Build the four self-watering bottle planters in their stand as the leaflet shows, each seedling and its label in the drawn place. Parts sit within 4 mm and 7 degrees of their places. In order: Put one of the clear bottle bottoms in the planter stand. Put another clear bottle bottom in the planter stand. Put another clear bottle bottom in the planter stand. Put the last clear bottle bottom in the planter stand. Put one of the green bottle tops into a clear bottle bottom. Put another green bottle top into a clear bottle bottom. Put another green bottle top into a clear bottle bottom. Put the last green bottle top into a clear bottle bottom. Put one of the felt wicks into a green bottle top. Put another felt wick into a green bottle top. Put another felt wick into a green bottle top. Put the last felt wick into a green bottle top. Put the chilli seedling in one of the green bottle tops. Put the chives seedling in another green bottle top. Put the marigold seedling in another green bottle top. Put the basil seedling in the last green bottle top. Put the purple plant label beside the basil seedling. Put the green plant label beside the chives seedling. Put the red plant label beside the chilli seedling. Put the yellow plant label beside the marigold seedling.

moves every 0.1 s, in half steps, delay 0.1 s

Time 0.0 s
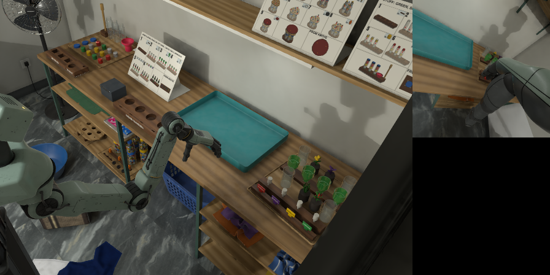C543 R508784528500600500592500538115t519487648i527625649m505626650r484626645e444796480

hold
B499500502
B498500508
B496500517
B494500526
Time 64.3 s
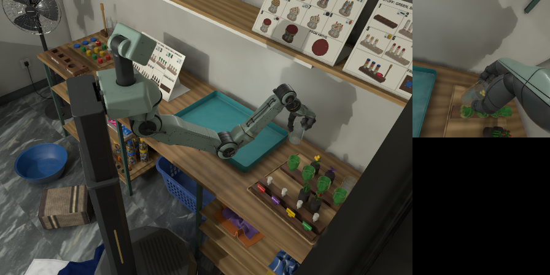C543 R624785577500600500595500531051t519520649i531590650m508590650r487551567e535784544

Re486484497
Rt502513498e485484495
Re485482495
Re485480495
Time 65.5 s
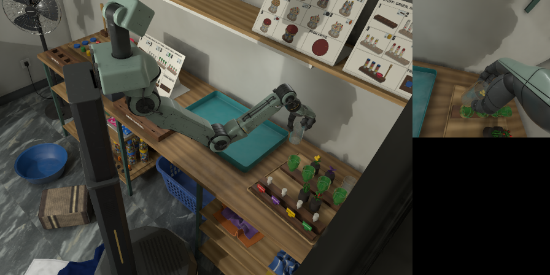C543 R624785577500600500595500531051t520520649i531590650m508590650r487551567e525770541

Re492484497
R500498500e493486498
R500496500e496488498
Re497492500
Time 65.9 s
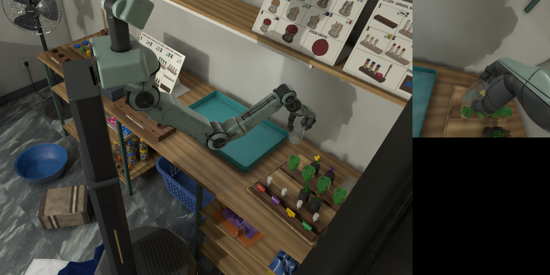C543 R624785577500600500595500531051t520520649i531590650m508590650r487551567e524768540

hold
hold
hold
R498498504
R489496526
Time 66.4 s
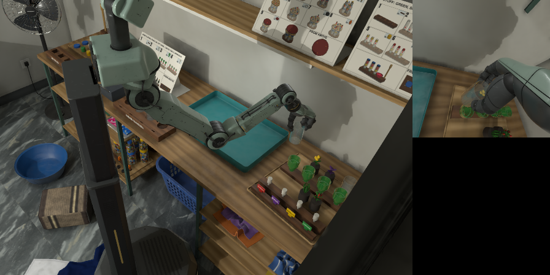C543 R624785577500600500595500531051t520520649i531590650m508590650r487551567e523767540

R477496551
R458498569497498500500
R442500578
R428504572500498500500t500513498
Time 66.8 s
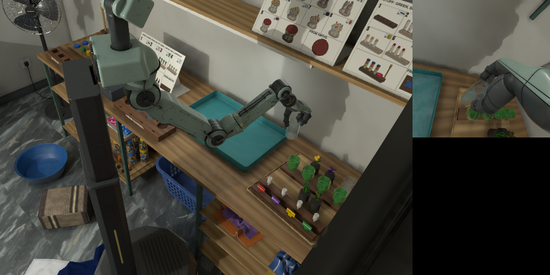C543 R616784589500600499595500531051t520520649i531590650m508590650r487551567e519769547

R418508559
R412514549
R406514543501498501500
R404516537500496503500
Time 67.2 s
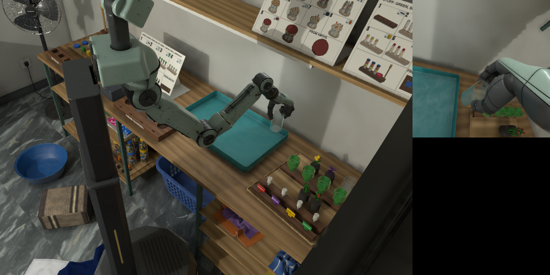C543 R600786601501600500595500532051t520520649i531590650m508590650r487551567e510774550

R402516533
R402516533499496501500
R403516530
R401518529500498503500
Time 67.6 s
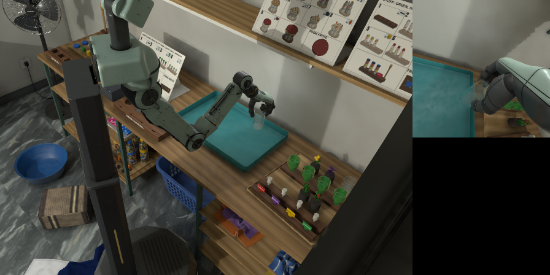C543 R576790609501600500594500534051t520520649i531590650m508590650r487551567e493784551

R401518529500498503500
R401518529500496503500
R401518529
R403518527
